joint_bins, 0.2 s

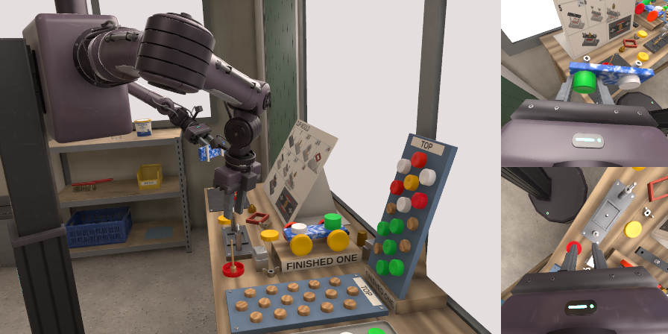R joints 101 95 -122 131 -68 -2 20, 281 -300 137, -4 24 -97, 97 23 2, 28. L joints 89 66 -124 83 -10 41 -119, 563 279 160, 33 -75 -57, -92 -40 0, 41. Torso joints 804. Base. Camera -162 -1026 474, 55 80 -26, 82 -58 -5

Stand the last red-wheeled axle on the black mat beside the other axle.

124 151 135 127 115 125 103 64 128 127 128 127 128 128 128 71 128 128 128 128
